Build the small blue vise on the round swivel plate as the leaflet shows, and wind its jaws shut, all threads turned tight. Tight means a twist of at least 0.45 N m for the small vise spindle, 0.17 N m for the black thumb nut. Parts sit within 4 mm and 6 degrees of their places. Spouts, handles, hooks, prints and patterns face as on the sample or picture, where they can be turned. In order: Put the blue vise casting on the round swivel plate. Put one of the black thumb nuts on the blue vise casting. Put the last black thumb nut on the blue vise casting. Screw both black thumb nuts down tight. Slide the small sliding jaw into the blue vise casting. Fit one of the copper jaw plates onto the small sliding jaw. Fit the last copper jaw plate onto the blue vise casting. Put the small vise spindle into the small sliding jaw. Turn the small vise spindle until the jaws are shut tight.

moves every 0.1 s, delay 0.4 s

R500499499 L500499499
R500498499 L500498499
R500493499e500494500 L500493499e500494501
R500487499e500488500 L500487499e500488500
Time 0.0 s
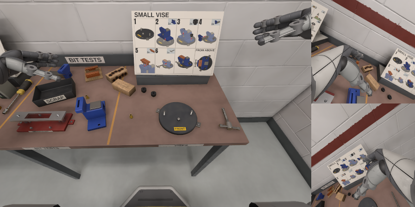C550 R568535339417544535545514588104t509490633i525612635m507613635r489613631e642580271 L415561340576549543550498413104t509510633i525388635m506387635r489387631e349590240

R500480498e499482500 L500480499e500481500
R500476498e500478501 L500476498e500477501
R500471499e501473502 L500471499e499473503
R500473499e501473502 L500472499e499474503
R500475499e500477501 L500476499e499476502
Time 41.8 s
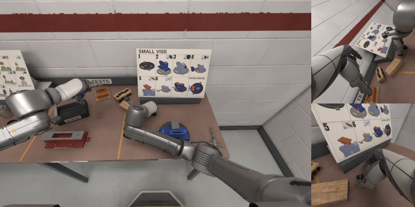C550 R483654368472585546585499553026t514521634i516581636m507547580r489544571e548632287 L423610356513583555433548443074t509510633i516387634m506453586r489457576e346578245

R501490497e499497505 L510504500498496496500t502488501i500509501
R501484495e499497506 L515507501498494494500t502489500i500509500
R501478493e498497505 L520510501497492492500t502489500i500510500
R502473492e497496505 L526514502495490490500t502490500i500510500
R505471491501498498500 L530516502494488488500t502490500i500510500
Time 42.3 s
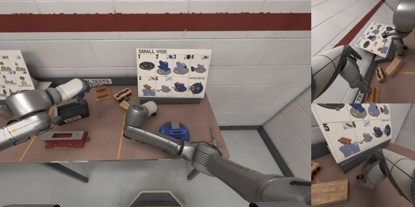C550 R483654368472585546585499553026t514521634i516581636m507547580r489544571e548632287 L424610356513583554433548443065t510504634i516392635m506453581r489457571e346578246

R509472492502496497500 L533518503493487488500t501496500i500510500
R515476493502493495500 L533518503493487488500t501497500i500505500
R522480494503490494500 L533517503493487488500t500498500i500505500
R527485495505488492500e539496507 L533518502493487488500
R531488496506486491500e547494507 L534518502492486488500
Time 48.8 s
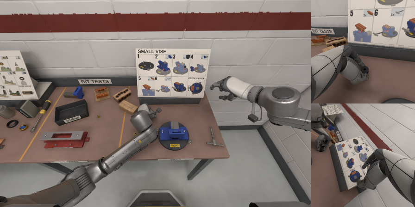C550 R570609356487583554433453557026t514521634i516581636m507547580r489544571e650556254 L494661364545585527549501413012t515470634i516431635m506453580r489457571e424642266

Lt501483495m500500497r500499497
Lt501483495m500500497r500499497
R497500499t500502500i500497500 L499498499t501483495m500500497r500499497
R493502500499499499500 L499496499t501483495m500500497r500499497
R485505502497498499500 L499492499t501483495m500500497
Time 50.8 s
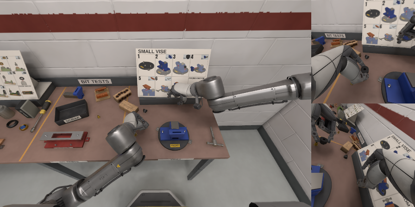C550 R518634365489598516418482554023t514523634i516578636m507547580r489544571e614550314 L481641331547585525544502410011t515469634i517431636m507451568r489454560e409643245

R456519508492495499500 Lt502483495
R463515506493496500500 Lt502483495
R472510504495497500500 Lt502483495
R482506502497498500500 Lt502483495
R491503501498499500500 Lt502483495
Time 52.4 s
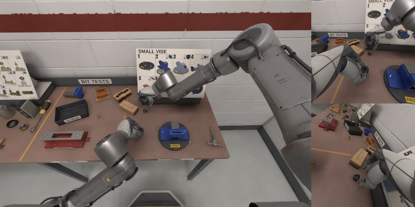C550 R482651371492599488410498544023t514523634i516578636m507547580r489544571e567546334 L479640324547585523543501410011t515469634i517431636m507451568r489454560e407643241

hold
R500501499501500499500
R501504498502500499500
R501509497503500499500
R502513497503500499500
R501515497
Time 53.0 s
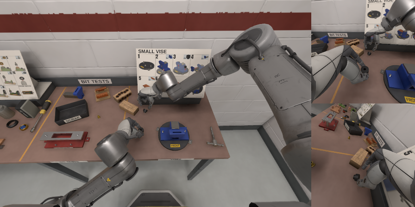C550 R482651371492599488410498544023t514523634i516578636m507547580r489544571e568546333 L479640324547585523543501409011t515469634i517431636m507451568r489454560e407643241

R500514497502500500500
R499511498
R500509498
R500506499
R501503499
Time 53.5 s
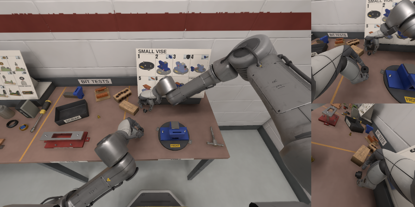C550 R482658370493599492410498544023t514523634i516578636m507547580r489544571e570554333 L479640324547585523543501409011t515469634i517431636m507451568r489454560e407643241

hold
R501499499
hold
hold
R500499499t501504500i500494500
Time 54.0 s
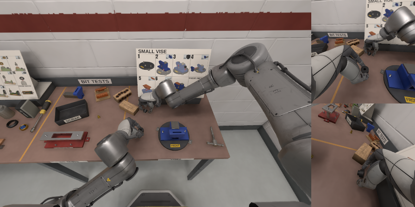C550 R482661370493600493410497544023t514523634i516578636m507547580r489544571e570557333 L479640324547585523543501409011t515469634i517431636m507451568r489454560e407643241

Rt501505500i500493500
Rt501505500i500493499
Rt501505500i500492499
Rt501504500
Rt501505500
Rt501506498i501495498m500500499
Rt501512496i502489496m500500497r500500497
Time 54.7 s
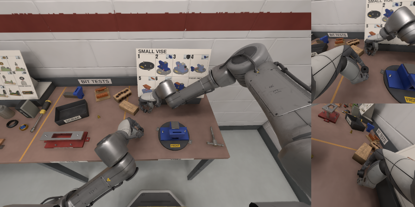C550 R482661370493600493410497544015t515528634i516571636m507547580r489544571e570558333 L479640324547585523543501409011t515469634i517431636m507451568r489454560e407643241

Rt501517495i503483495m500500496
Rt501516495i502484495r500500497
Rt501516496m500500497r500500497
Rt501516496m500500497r500500497
Rt501516496m500500497r500500497
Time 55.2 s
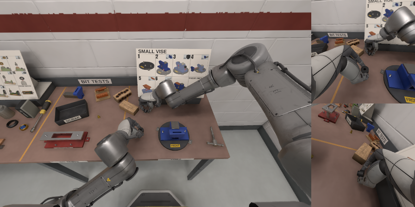C550 R482661370493600493410497544010t515531634i517568635m507547578r489544569e570558333 L479640324547585523543501409011t515469634i517431636m507451568r489454560e407643241

Rt501516495m500500497r500501497
Rt501516495m500500497r500501497
R500498499t501516495m500500497r500501497
R501496498t501516496m500500497
R502492497t501516496m500501497r500501498
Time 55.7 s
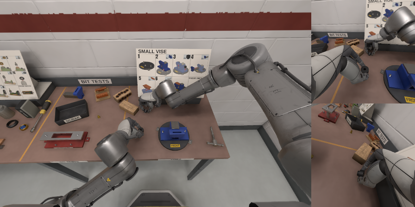C550 R482661370493600493410497544010t515531634i516568635m507547573r489544565e570558333 L479640324547585523543501409011t515469634i517431636m507451568r489454560e407643241

R503488495t501516496
R504483493500499500500t501516495m500501499r500502499
R506480492500498501500t501516495
R509478491500496502500t501516495
R511480490500493503500t501516496
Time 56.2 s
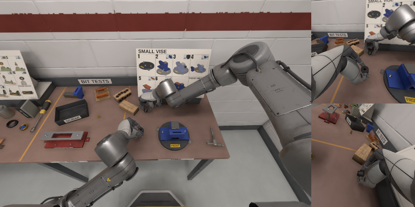C550 R483658369493600493410497544011t515531634i516568635m507548568r489546561e572555332 L479640324547585523543501409011t515469634i517431636m507451568r489454560e407643241

R514482489501490505500t501516496
R516484490502487507500t501516496
R517487489502484508500t501516496
R518488489502483508500t501516495e517497495
R519489489502482509500t501516495e518500495
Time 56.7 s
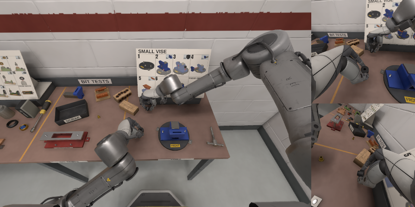C550 R487648365490599493407493535011t515531634i516568635m507548568r489547560e580547331 L479640324547585523542501409011t515469634i517431636m507451568r489454560e407643241

R520490489503482509500t501516495
R519490489504483509500t501516496
R519491489504483509500t501516496
R520491490504483509500t501516496
R519491489505483508500t501516496
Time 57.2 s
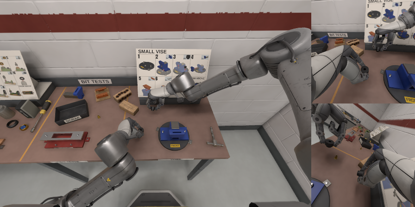C550 R496643360477597494403477506011t515531634i516568635m507548568r489547560e590547328 L479640324547585523543501409011t515469634i517431636m507451568r489454560e407643241

R519492489505483508500t501516495
R519493488506483509500t501516495
R520493488506483509500t501516495
R520493489507484509500t501516496
R520494489507484508500t501516496
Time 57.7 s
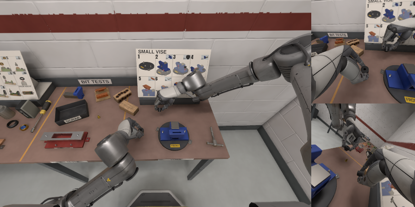C550 R504638355465594494409465478011t515531634i516568635m507548568r489547560e596547325 L479640324547585523542501409011t515469634i517431636m507451568r489454560e407643241

R520496488508484508500t501516496
R520496488508484508500t501516496
R520496488508484509500t501516495
R520497488509485509500t501516495 L501500499
R520499489510485508500t501516495e506502496 L502500500
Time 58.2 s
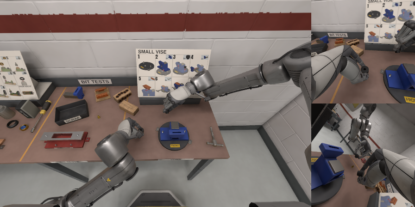C550 R515635349452587494428456446011t515531634i516568635m507548568r489547560e604549321 L479640324547585523542501409011t515469634i517431636m507451568r489454560e407643241

R520500488510485508500t501516496e505502497 L506500501
R520501488510485508500t501516496e506504496 L509500502
R520502488510486509500t501516496i503484495e507504495 L514501504
R519504489511487509500t501516496 L519501506
R519506489511487508500t501516495 L523502507
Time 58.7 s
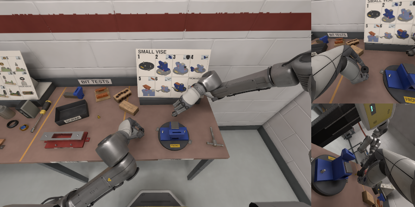C550 R524634344441581494450458424011t515531634i516568635m507548568r489547560e608550318 L480641324547585523543501410011t515469634i517431636m507451568r489454560e407643241

R519507489512487508500t500516495 L526503507e522505515
R518509489512487508500t501516495 L527504508e522504515
R516511489513487508500t501516496 L527506507e522503513
R514512490513488508500t501516496 L525508506e516500514
R511514491512489508500t501516496 L522509505e506497518
